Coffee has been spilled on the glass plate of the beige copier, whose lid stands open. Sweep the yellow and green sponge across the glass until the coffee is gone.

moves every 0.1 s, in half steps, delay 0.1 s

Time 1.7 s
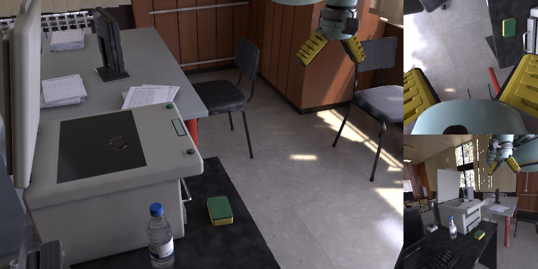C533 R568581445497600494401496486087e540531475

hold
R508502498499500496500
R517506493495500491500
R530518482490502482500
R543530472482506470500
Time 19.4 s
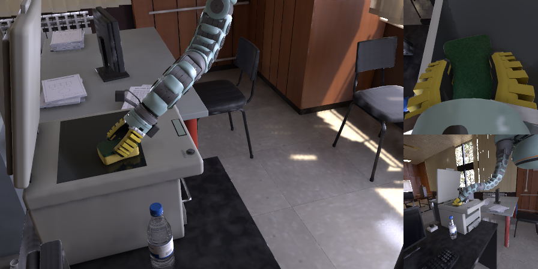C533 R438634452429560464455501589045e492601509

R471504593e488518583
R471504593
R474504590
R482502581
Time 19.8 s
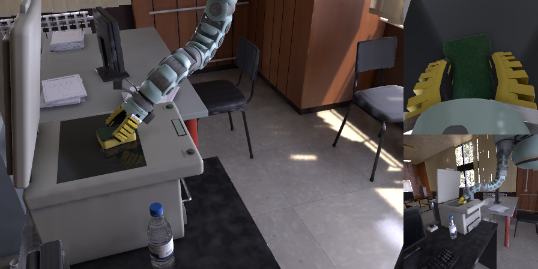C533 R433634471429560464455500589045e489604525

R501502563
R527504538
R542504501
R540502462
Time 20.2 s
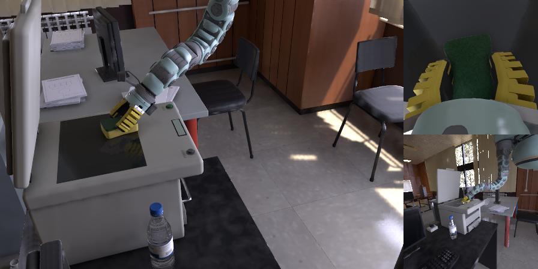C533 R438634476428560464455500589046e492605534

R533502431
R530502415
R530500409
R530502409
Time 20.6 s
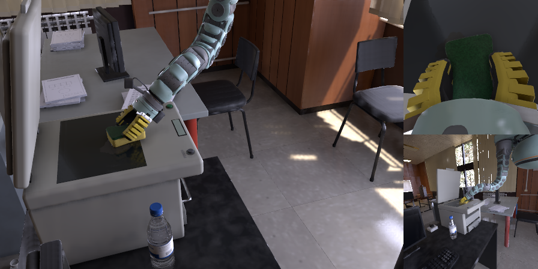C533 R442634462428560465456499590045e495604520

R529500411
R527500418
R523492440
R520474464
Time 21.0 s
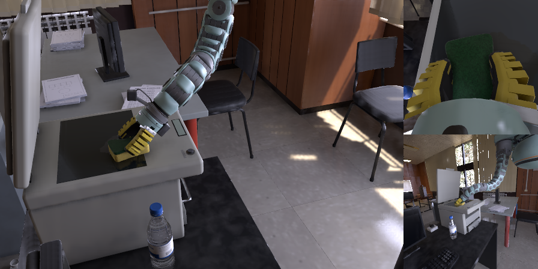C533 R448633446429561465456500590045e498601505

R525460492
R541452504
R552460511e537498511
R543476511501500502500
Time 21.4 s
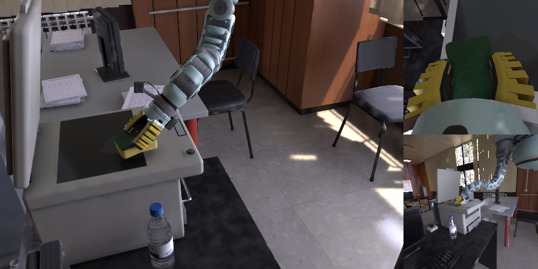C533 R456625447429561464455501589045e502600505

R527490506
R511494501
hold
hold
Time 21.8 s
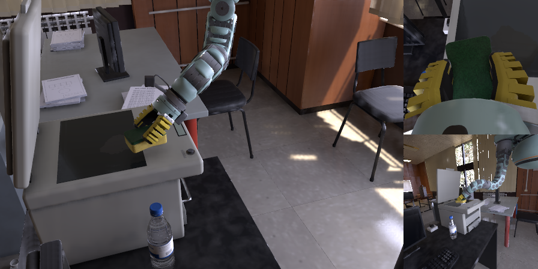C533 R458624447429560464455500589045e505600506

hold
R509500503500496500500
R521500506500492500500
R539500511500484500500
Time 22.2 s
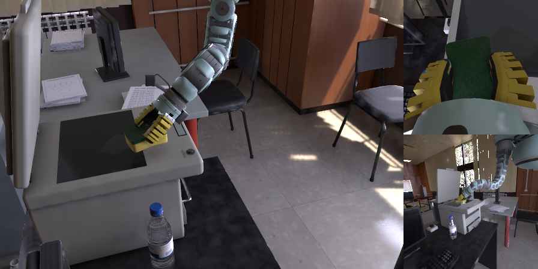C533 R460624448430560462453500588045e506600507

R553500517502476499500
R568502523501468497500
R576500522501464497500
R581502523502462499500
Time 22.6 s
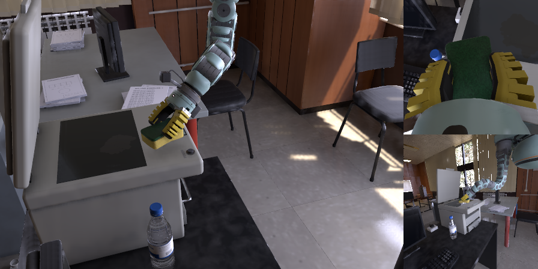C533 R475623452441561447434500575045e509602518

R582502522502462499500
R582500522501462497500e515504556
R581500523501462497500e512502553
R581498523502462499500e509500548
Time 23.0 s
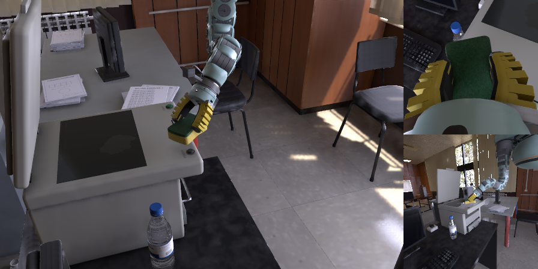C533 R492623457457562434417500555045e512603529

R579502523502462499500
R576508520502462499500
R566520517502462499500
R550534514499462498500
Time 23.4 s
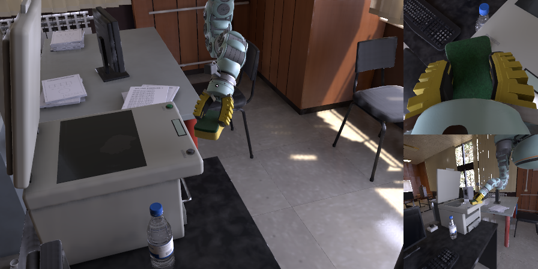C533 R506625460475563426405500532045e511603538

R535550510497462499500e458508532
R519568507497462499500e439508526
R506580505497462499500e426504513
R499576503497464499500
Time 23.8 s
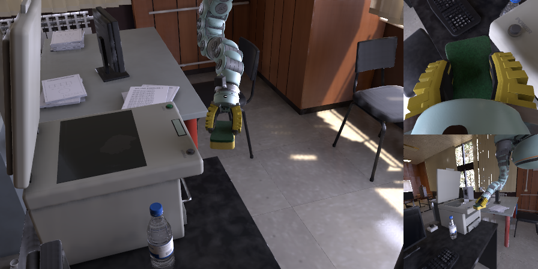C533 R510637461492562422400500510045e502605542

R497568503496468499500
R496550501497476499500
R496532501497486499500
R498514501500494500500
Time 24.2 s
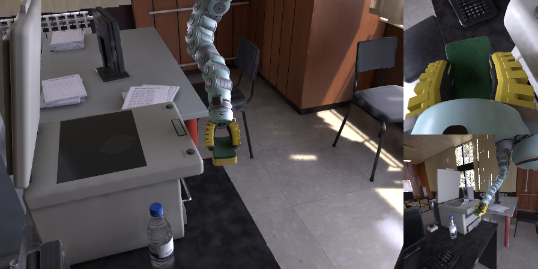C533 R509647461506560420400500493045e493605541

hold
hold
hold
hold
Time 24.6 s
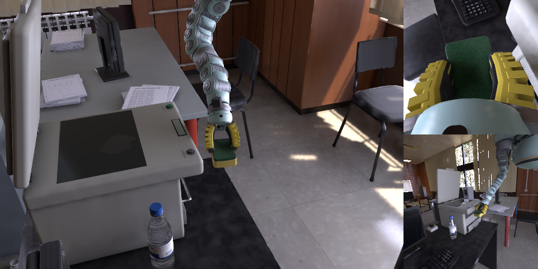C533 R510648462506560421400500492045e493606541

R499502498
R499510498e500512500
R500524500e500524500
R501538502e499538503
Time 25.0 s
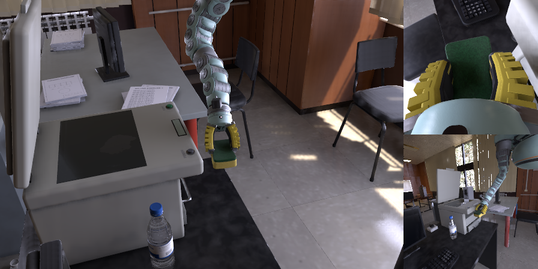C533 R509652462506561421400500492045e493608541

R500546500e501546502
R500556500e502554499
R500558500e502554499
R500556500e503552501
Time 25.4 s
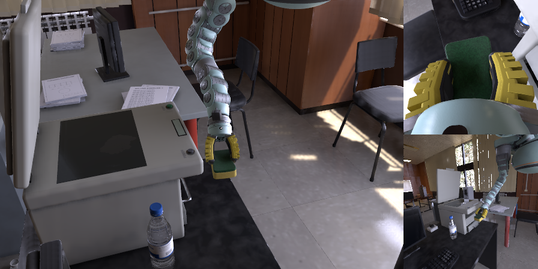C533 R509663461506560421400500492045e494618541

R500550500e500548500
R500546500e500546500
R501546502e501546502
R500546500e501546502
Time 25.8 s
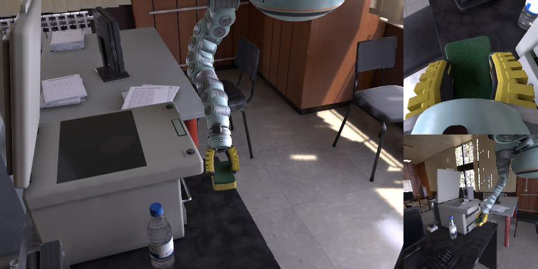C533 R509671461506560421400500492045e494628541

R500546500e498546501
R500546500e498546501
R500546500e498546501
R500546500e500546500
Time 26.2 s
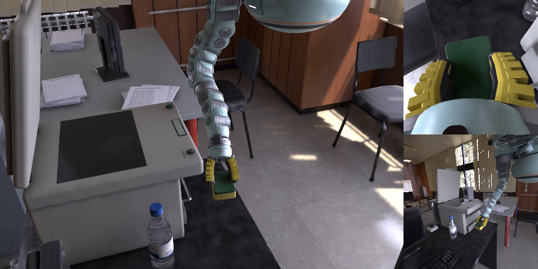C533 R509680462506560421400500492045e494637541

R500546500e500546500
R500544500e501546502
R500538500e496542501
R500526500e494532502
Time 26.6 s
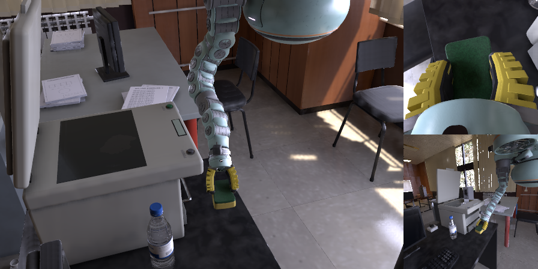C533 R509690462506561421400500492045e494646541

hold
hold
hold
hold
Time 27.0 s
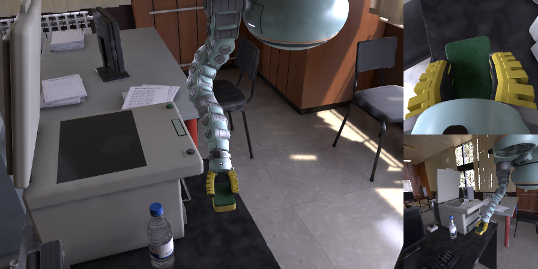C533 R509691462506560421400500492045e493648541

hold
hold
R496512495
R493526490
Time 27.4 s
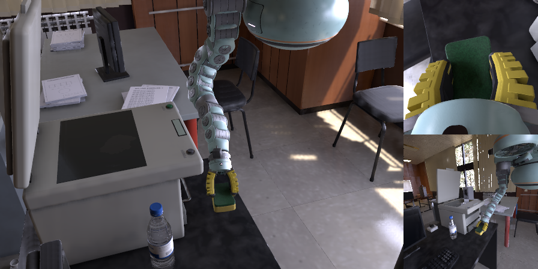C533 R509691461506561421400500492045e493648541

R489544485
R489554487500500500500
R493550492
R497534497
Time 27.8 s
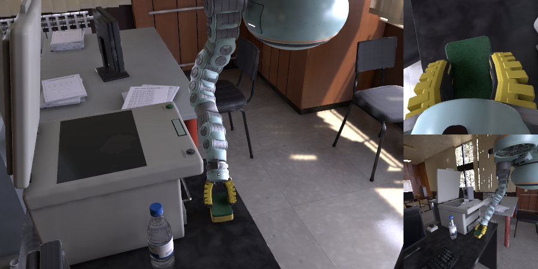C533 R507701458506560420400500492045e495652537

R499518503
hold
hold
hold
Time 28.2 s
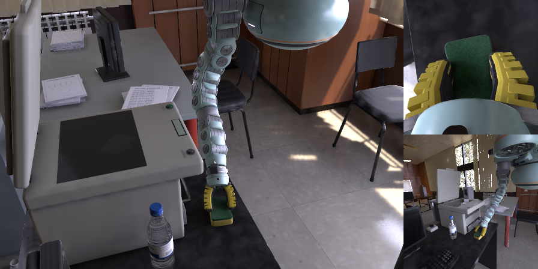C533 R507703458506560420400500492045e496653537

hold
hold
R501504502
hold
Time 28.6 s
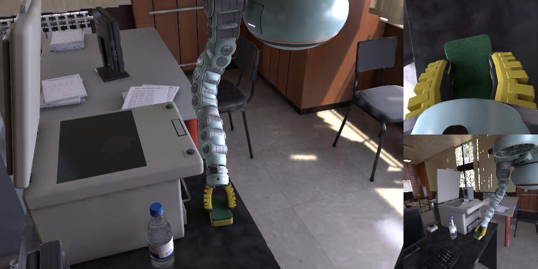C533 R507703458506560420400500492045e496653537

hold
hold
R500502500500500500527
hold
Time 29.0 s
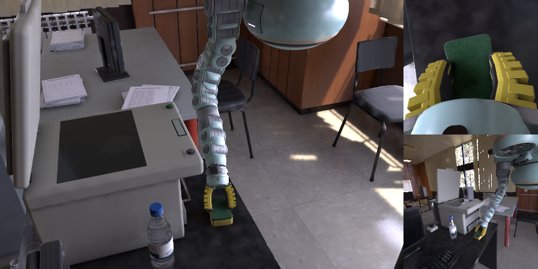C533 R507703458506560420400500492045e496653537

hold
hold
hold
hold
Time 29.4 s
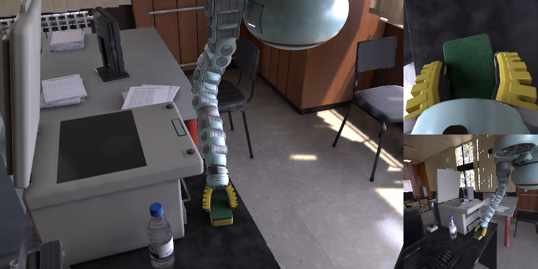C533 R507703458506560420400500492062e496653537

hold
hold
R499494503500500500514
R498484507
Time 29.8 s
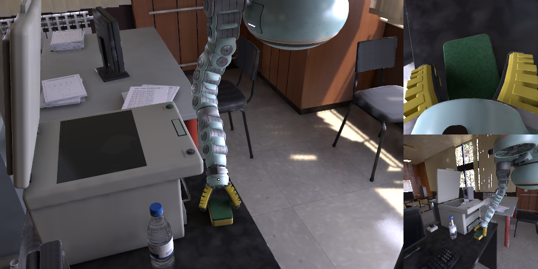C533 R507703458506560420400500492078e496653537

R496468520
R496448535
R494438548502500499500
R494438554
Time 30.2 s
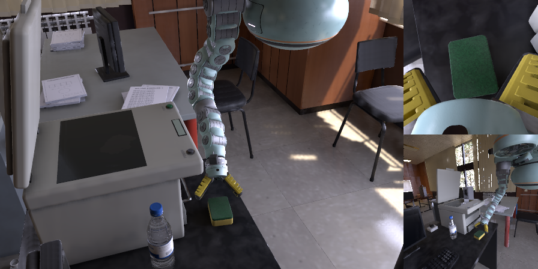C533 R506694465506561421400500492087e491648544

R495448550502500499500
R497466539502500499500
R500480519502500499500
R500492506
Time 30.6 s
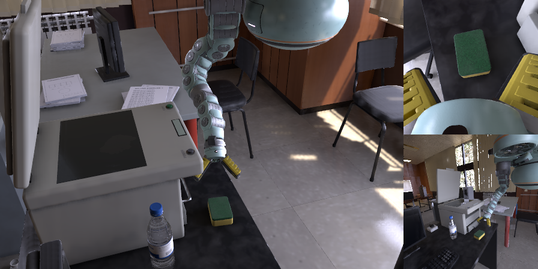C533 R506686473506562422400500492087e487641551

hold
hold
R500500500
hold
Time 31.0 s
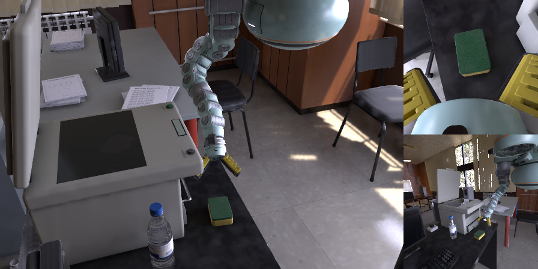C533 R506686473506562422400500492087e487641551

hold
hold
hold
hold
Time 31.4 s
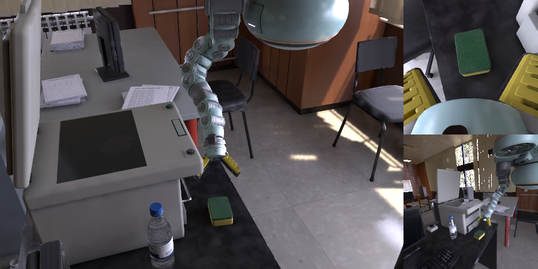C533 R506686473506562422400500492087e487641551

hold
hold
hold
hold
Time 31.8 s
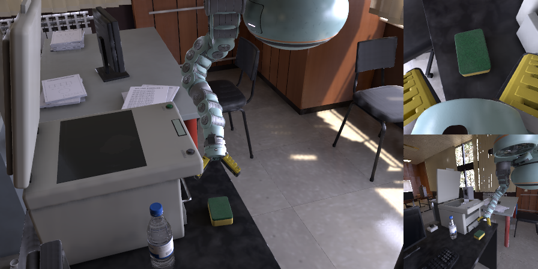C533 R506686473506562422400500492087e487641551

hold
hold
hold
hold
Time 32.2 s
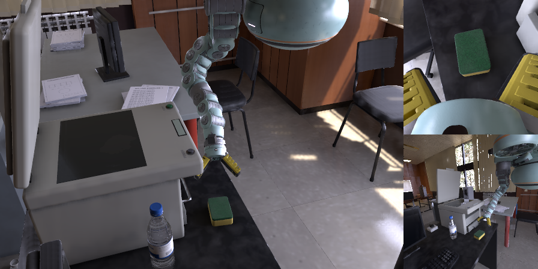C533 R506686473506562422400500492087e487641551

hold
hold
hold
hold
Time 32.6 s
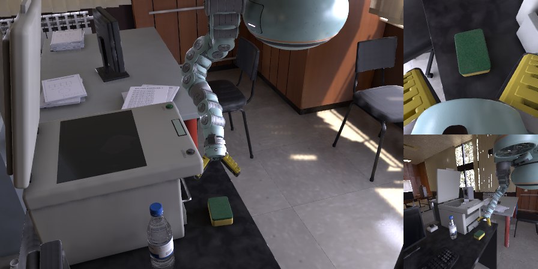C533 R506686473506562422400500492087e487641551

done
